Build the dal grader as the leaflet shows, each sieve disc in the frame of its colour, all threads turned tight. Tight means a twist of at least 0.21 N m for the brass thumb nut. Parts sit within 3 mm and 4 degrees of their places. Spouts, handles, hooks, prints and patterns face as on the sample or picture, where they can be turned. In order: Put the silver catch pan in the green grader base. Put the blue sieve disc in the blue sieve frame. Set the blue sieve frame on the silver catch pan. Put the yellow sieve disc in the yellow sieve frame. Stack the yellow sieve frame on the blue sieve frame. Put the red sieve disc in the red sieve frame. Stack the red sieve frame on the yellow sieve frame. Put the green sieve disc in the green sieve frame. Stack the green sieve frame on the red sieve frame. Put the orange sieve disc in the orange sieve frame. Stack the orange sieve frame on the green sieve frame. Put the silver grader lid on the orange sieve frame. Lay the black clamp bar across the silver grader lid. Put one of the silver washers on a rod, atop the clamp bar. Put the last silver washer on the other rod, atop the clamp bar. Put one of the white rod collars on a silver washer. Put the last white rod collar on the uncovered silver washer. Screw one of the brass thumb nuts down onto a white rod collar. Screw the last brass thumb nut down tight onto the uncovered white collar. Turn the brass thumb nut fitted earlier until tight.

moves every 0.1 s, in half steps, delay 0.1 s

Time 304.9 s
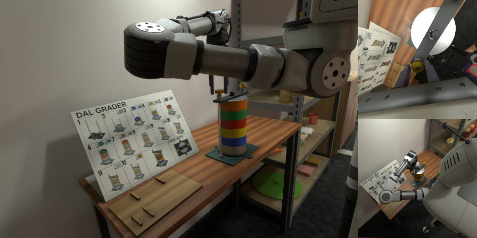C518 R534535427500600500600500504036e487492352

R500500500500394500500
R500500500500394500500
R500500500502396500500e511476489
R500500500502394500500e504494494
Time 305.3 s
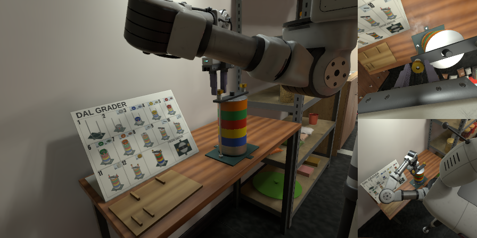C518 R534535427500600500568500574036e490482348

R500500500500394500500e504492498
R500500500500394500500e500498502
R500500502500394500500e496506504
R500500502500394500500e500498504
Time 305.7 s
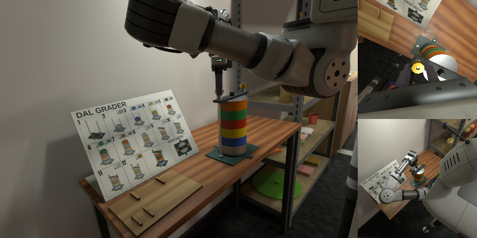C518 R534535427500600500495500600036e490482349

R500500500500394500500e498502500
R500500498500394500500e502498498
R500500500500396500500e500500500
R500500500500394500500e500500500
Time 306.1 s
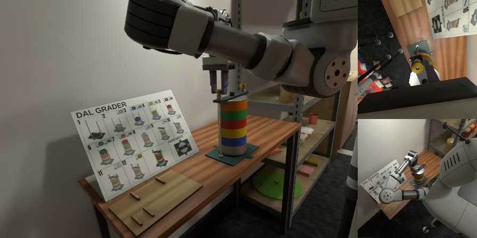C518 R534535427500600500425500566036e490482349

R500500500502394500500e500502500
R500500500500394500500e498504500
R500500500500394500500e498504502
R500500500500394500500e502496498
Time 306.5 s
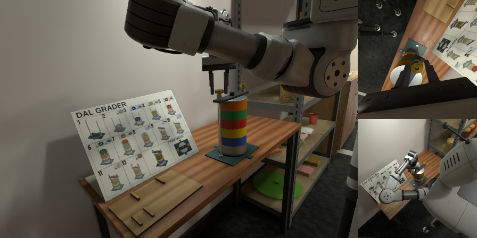C518 R534535427500600500400500493036e490482349

R500500500500394500500e498500496
R500500500500394500500e500496498
R500500500500394500500e500498498
R500500500500394500500e500500498
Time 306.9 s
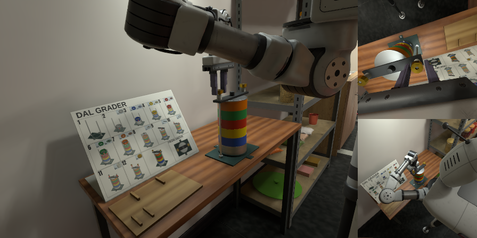C518 R534535427500600500435500424036e491481348

R500500500502396500500e500502500
R500500500502396500500e498506500
R500500500500394500500e504492498
R500500500500400500500e502494500
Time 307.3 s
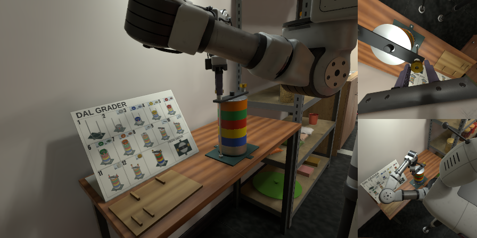C518 R534535427500600500508500400036e491481348

R500500500500416500500
R500500500502440500500
R500500500500470500500
hold
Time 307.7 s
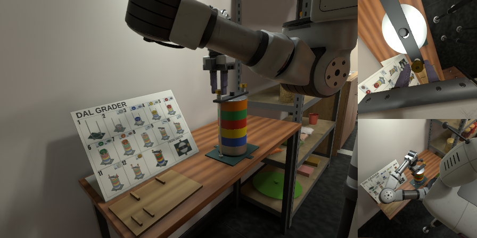C518 R534535427500600500559500419036e492478347

hold
R500500500500500500464
hold
hold
hold
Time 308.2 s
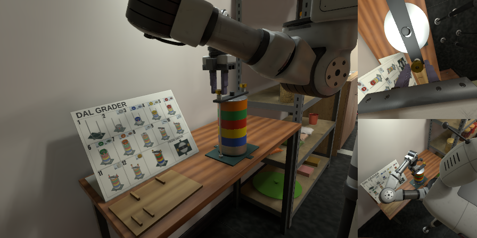C518 R534535427500600500560500420035e492478347

hold
hold
R500500500500502500500
R500500500500522500500
R500500500500548500500
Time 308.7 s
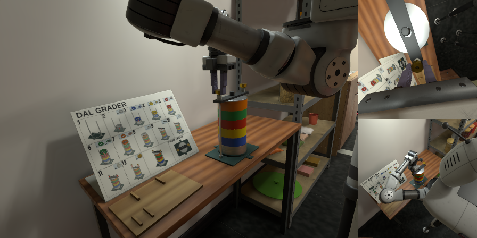C518 R534535427500600500558500419028e492479348

R500500500500576500500
R500500500500596500500
R500500500500604500500
R500500500500606500500e487542515
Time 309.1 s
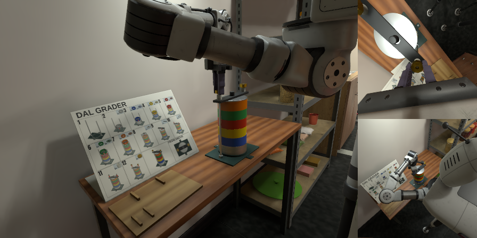C518 R534535428500600500501500400027e487490351

R500500498498606500500e494516506
R500500498498606500500e500498500
R500500498498606500500e500498500
R500500498498606500500e500496496
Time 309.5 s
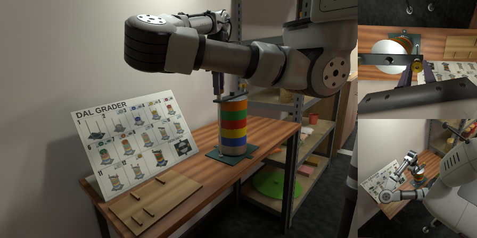C518 R534535428500600500430500429027e486492352

R500500498498606500500e502494502
R500500496498606502500e500498500
R500500496498606502500e502492498
R498500496498606502500e498504502
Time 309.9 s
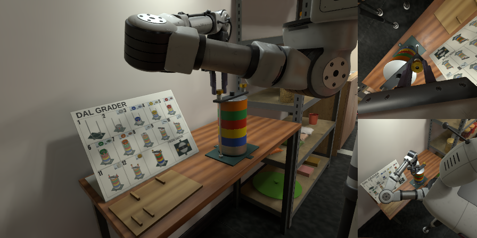C518 R535535428500600501400500500027e487492352

R498500496498606502500e498502498
R498502496498608502500e498504502
R498502496498606502500e502494500
R498502496500606502500e502496496
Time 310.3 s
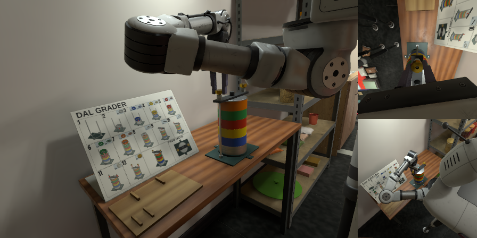C518 R535535428500600500431500572027e486493353

R496502498500606502500e502498498
R496502498498606502500e500496496
R496502498500606502500e502500502
R496502498500606502500e502496496
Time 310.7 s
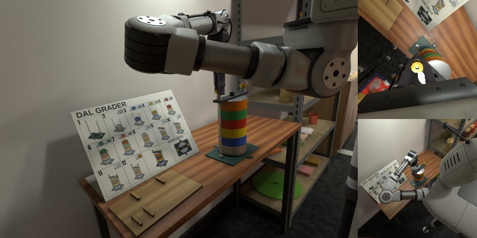C518 R535535428500600500503500600027e486493353

R496502498500606502500e504492498
R496502500500606502500e502496500
R496502500500606502500e502494498
R496502500500606502500e500502500
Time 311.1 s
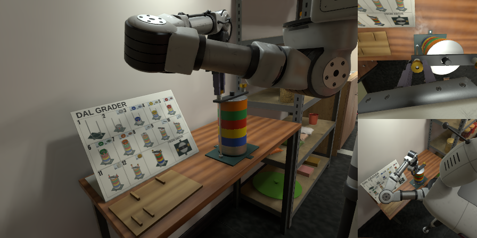C518 R535535427500600500574500568027e486492352

R496502500500606502500e502496498
R498502500500606502500e496512504
R498502500500592502500
R498502500500574500500e493532516
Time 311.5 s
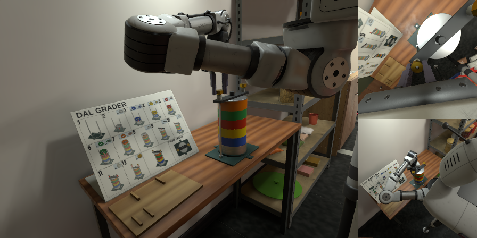C518 R534535427500600500600500496027e485496354

R498502500500544500500
R498502500500518502500
hold
hold
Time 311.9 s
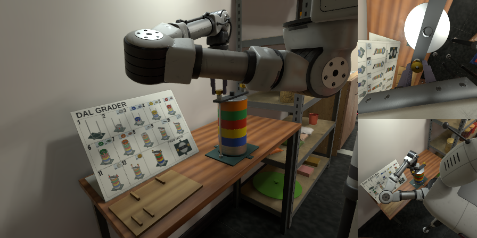C518 R534535427500600500595500468027e485499355

R500502500500498500510
R500502500500498500509
hold
hold
hold
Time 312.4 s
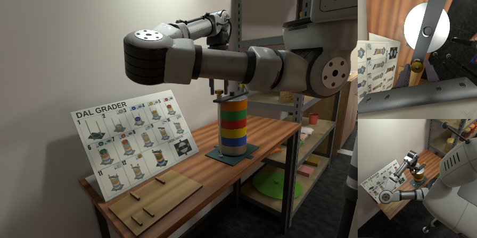C518 R534535427500600500595500469036e485499355

hold
R500498500500490500500
R500498500500466500500
R498500500500438500500e509468487
R500500500500414500500e515450481
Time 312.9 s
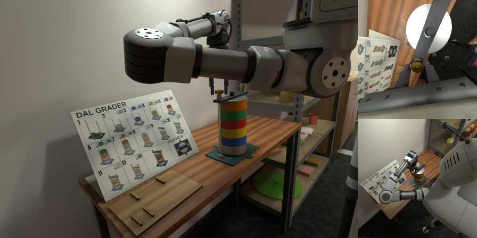C518 R534535427500600500599500486036e486495353

R500500500500400500500
R500500500500394500500e521442479
R500500500500394500500
R500500500500394500500e513468489
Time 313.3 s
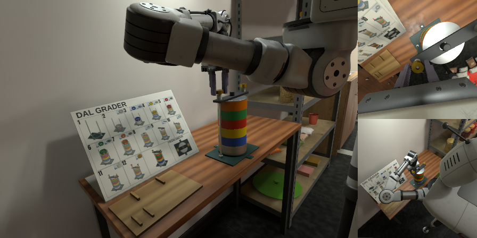C518 R534535427500600500582500557036e490483349

R500500500502394500500e508486493
R498500500502394500500e504496498
R500500500500394500500e494512504
R500500502500394500500e498504504
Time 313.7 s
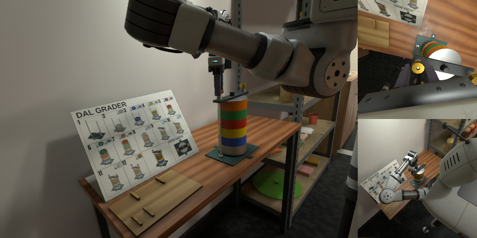C518 R534535427500600500517500599036e490482348

R500500502500394500500e500498502
R500498498500392500500e500500500
R500500498500392500500e502494498
R500500500500394500500e500498500
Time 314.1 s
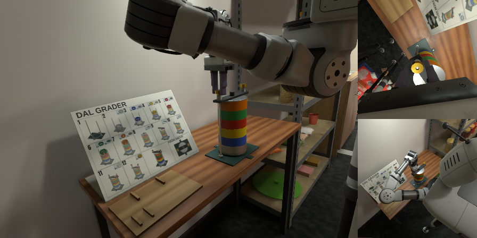C518 R534535427500600500441500581036e490482348

R500500500500394500500e496508504
R500500500500394500500e500502500
R500500500500394500500e500502500
R500500500500394500500e502496500
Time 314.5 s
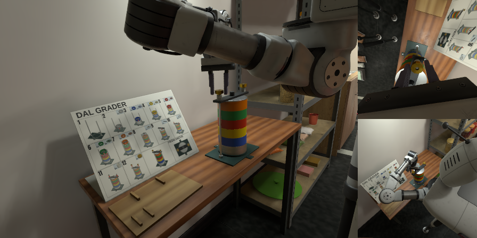C518 R534535427500600500401500514036e490482348

R500500502500394500500e500496500
R500500500500392500500e500500500
R500500500502392500500e502496496
R500500500502394500500e500500498
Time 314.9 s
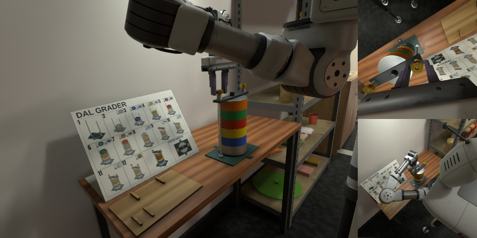C518 R534535427500600500421500439036e491481348

R500500500500394500500e496508502
R500500500500394500500e500502502
R500500500500394500500e498502498
R500500500500394500500
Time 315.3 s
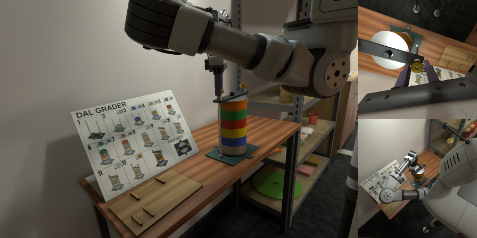C518 R534535428500600500489500401036e490482349

R500500500500400500500e507480491
R500500500502416500500e502498498
R500500500502440500500
R500500500500470500500
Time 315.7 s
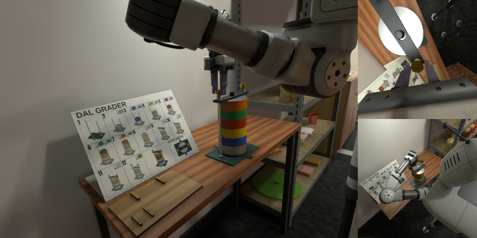C518 R534535427500600500553500416036e492479348

R500500500
hold
hold
R500500500500500500464
hold
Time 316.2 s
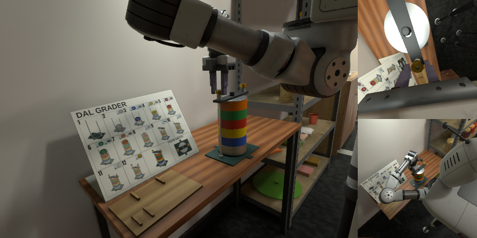C518 R534535428500600500560500420036e492478348

hold
hold
R500500500500510500500
R500500500500534500500
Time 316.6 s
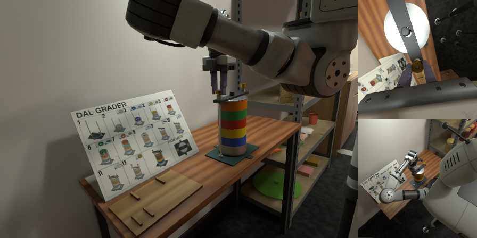C518 R534535427500600500559500420028e492479348

R500500500500562500500
R500500500500586500500
R500500500500600500500
R500500500500606500500
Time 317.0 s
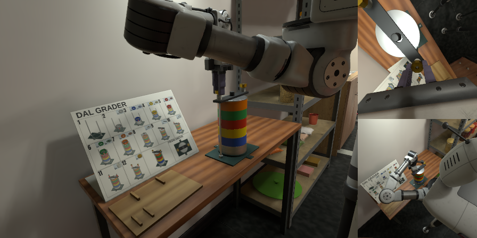C518 R534535428500600500512500401027e487489351

R500500500498606500500e491526513
R500500498498606500500e498504502
R500500498498606500500e500498498
R500500498498608500500e502494498
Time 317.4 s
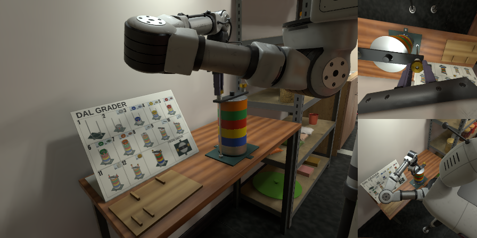C518 R534535428500600500438500422027e486493352

R500500498498608500500e498502500
R500500496498606500500e502494498
R500502496498606502500e500496498
R500502496498606502500e500496498
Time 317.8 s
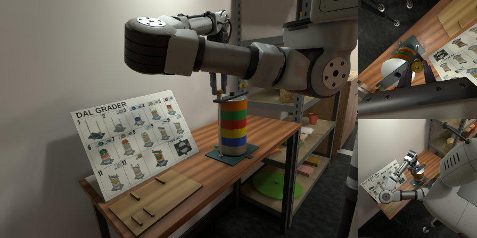C518 R534535428500600500400500490027e486493352

R498502496498606502500e502494498
R498502496498606502500e500498498
R498502496498608502500e500496496
R498502496498608502500e498504502
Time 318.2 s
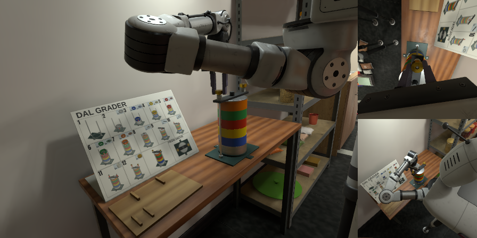C518 R535535428500600500424500565027e486493352

R496502496500606502500e502500498
R496502498500606502500e500502498
R496502498500606502500e500500496
R496502498500606502500e504492498
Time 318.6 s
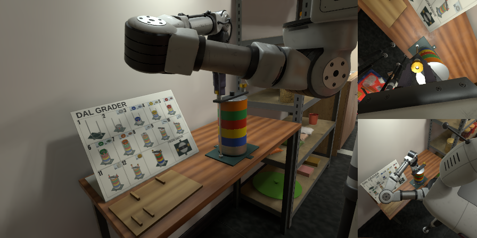C518 R535535428500600500493500600027e486493353

R496502498500606502500e500502498
R496502498500606502500e502496498
R496502500498606502500e498500500
R496502500500606502500e502496500
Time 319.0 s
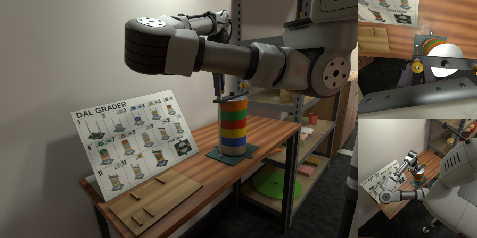C518 R535535427500600500567500575027e486493353

R496502500500608502500e504492498
R496502500500608502500e500502500
R498502500500600502500e495522510
R498502500500582502500
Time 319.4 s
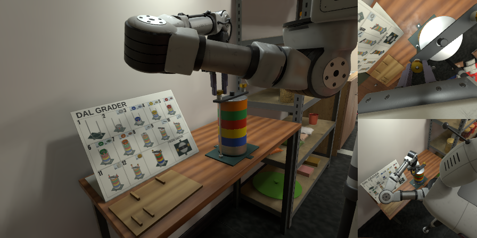C518 R535536427500600500600500504027e486495353

R498502500500560500500
R498502500500530500500e498512506
hold
hold
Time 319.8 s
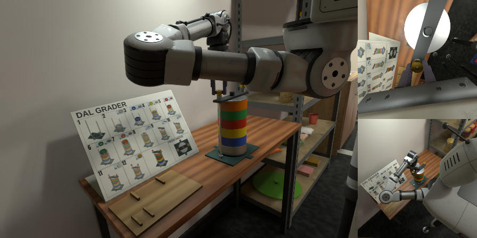C518 R534536427500600500595500469027e485499355

R500502500500500500510
R500502500500500500509
hold
hold
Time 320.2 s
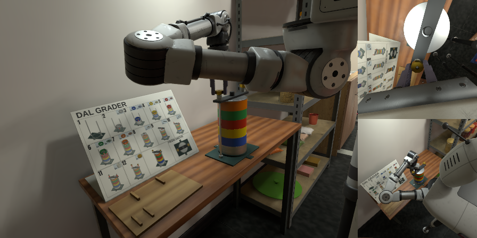C518 R534536427500600500595500468037e485499355

R500500500500496500500
R500498500500478500500
R500498500500452500500
R500500500500424500500e511458485
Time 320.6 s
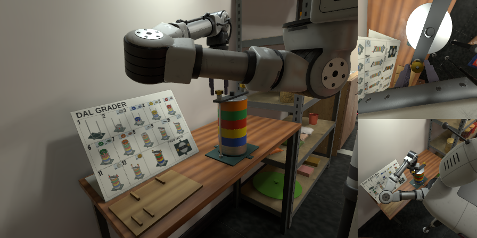C518 R534536427500600500599500486036e485497354

R500500500500406500500
R498500500500396500500e519444477
R500500502500394500500e523438478
R500500500500394500500e519452485
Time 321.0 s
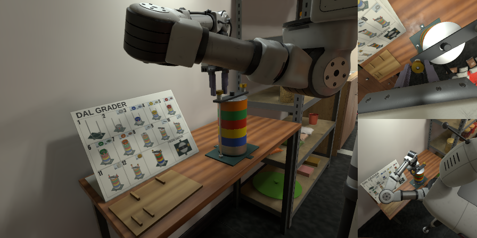C518 R534536427500600500582500557036e489485349

R500500500502394500500e509480489
R500500500502394500500e502500500
R500500500500394500500e502494500
R500500500500394500500e500500502
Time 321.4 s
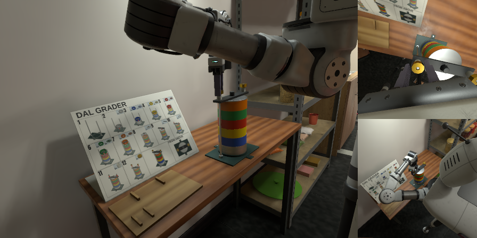C518 R534536427500600500517500599036e490482348

R500500500500392500500e496510504
R500500500500394500500e500502502
R500500500500394500500e500500500
R500500500500394500500e500498500
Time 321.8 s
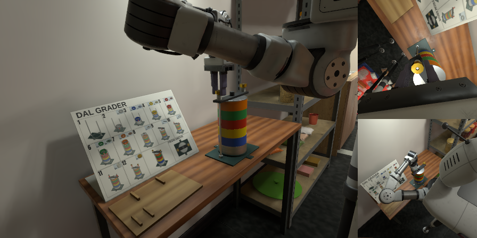C518 R534536427500600500441500581036e490482348

R500500500500394500500e502494500
R500500500500392500500e500500500
R500500500500392500500e502496498
R500500500500394500500e500500500
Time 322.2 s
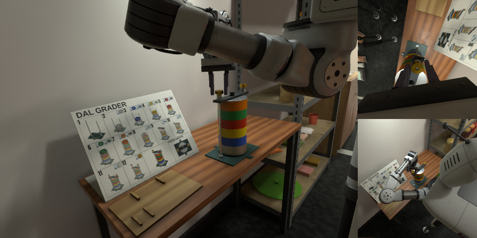C518 R534536427500600500401500514036e491482348

R500500500500394500500e494510502
R500500500502394500500e500502500
R500500500500394500500e500500500
R500500500500394500500e500500500
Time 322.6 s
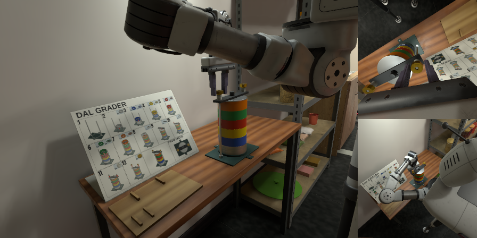C518 R534536427500600500421500439036e490482348

R500500500500394500500e502496500
R500500500500392500500e500498498
R500500500502392500500e502496498
R500500500502394500500e500500498
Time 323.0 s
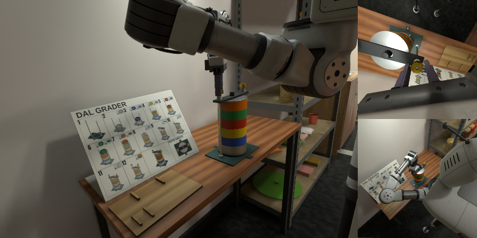C518 R534536427500600500489500401036e491481348

R500500500500396500500
R500500500500408500500e516470493
R500498500500426500500e504494498
R500500500502456500500e492518501
